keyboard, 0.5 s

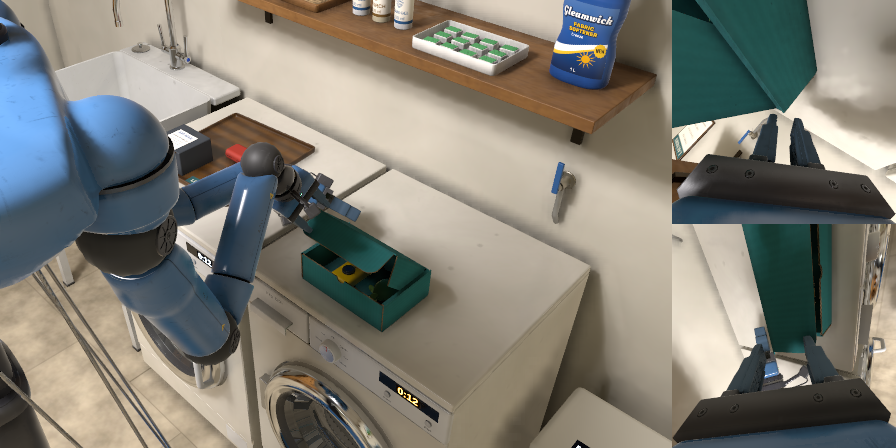R -41 843 1121, 39 82 42, -56 57 -60, 54. L 44 947 1262, 86 50 -11, -18 49 85, 21. Base. Camera 1887, 0 61 79, 100 -1 0

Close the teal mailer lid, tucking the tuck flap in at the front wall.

R> d14 f34 w10 k1 e1 j1 L> d2 f11 w1
